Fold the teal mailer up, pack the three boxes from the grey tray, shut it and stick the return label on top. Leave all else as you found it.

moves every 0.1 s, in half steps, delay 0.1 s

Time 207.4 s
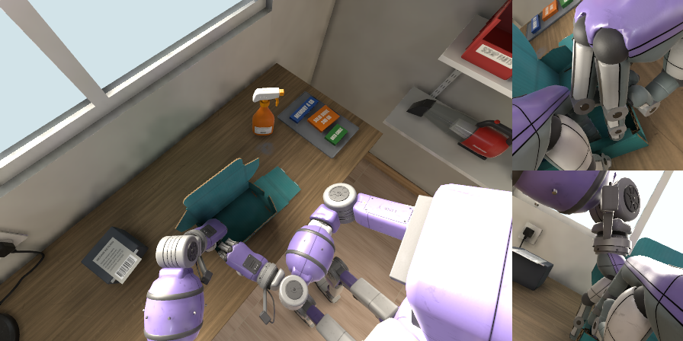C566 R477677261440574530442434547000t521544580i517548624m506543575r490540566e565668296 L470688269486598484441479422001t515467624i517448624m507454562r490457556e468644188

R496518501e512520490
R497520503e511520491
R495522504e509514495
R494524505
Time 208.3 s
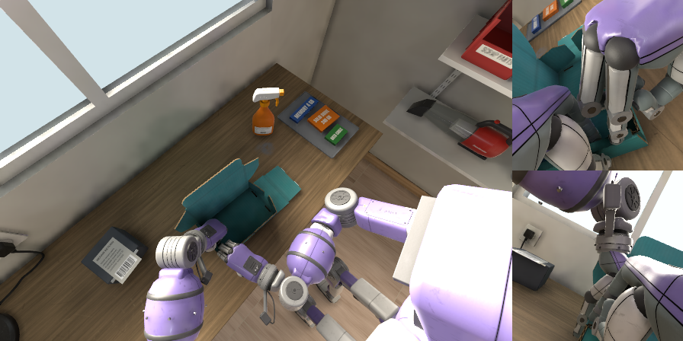C566 R477678260438573530443432546000t521544580i517552626m506543575r490540566e567671294 L470688269486598484441479422001t515467624i517448624m507455562r490457556e468644188

R498512507
R497518505i501495498
R498522504i501495498
R498524504
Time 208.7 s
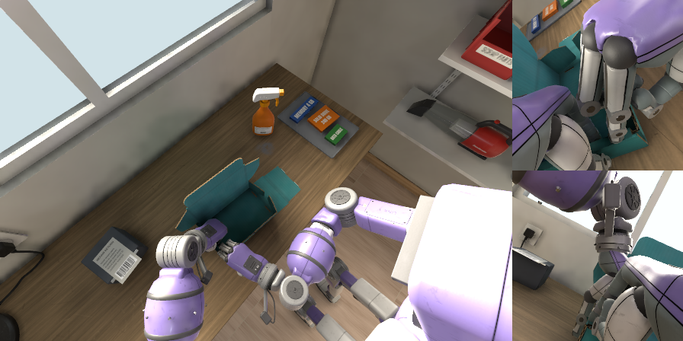C566 R477678261439573530442433546000t521544580i517552626m506543575r490540566e567671294 L470688269486598484441479422001t515467624i517448624m507454562r490457556e468644188

R497524505i501492498
Lt507478492i501509496
hold
hold
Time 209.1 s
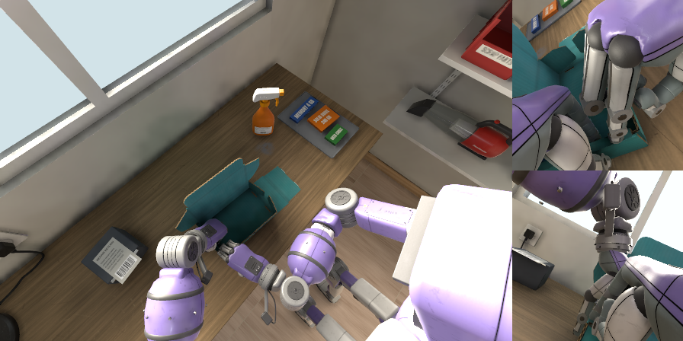C566 R478678260438573530443432546000t521544580i516554626m506543575r490540566e568672294 L470688269486598484441479422001t515467624i517448624m507454562r490457556e468644188

Ri502490497 L500504500t504489497i501505498
Ri502489496 L500500500t499500500i500501500m500500501
Ri502488496 L500498500t500501500i500499500
Ri502487495 L498498501t501501500i500499500
Ri502488496 Lt501501500i500498500m500500499
Ri502487495 Lt501502500i500498500m500500499
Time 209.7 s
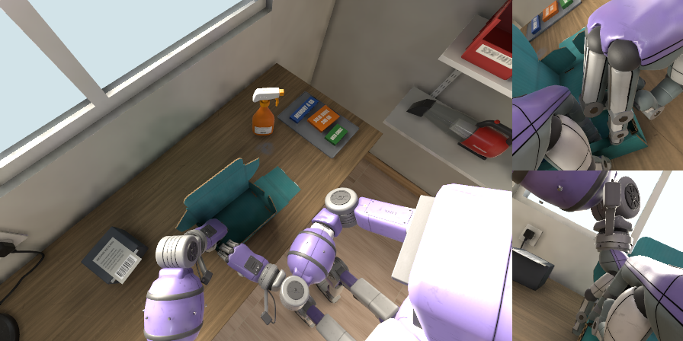C566 R477678260438573530443432546000t521544580i517553626m506543575r490540566e568672294 L470687269486598484441479422005t514470624i517446624m507454563r490457556e468644188

Ri502484494 L498500501
Ri502485494
R497524505i503485494 Lt500499500i499496501m500501504r500501504
Ri503484493 Li499494501m500500505r500502506
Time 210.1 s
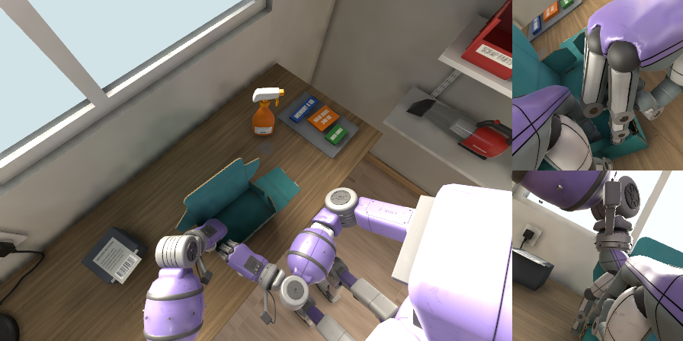C566 R477678261438573530443432546000t521544580i517551626m506543575r490540566e568672294 L470687269486598484441479422007t515471624i517444624m507454562r490457556e468644188

Ri502485494 Li499494501m500501504r500502507
Ri502483493 Lm500500502
Ri503482493 L496504501t500499500m500500502
Ri503483493 Lm499500503
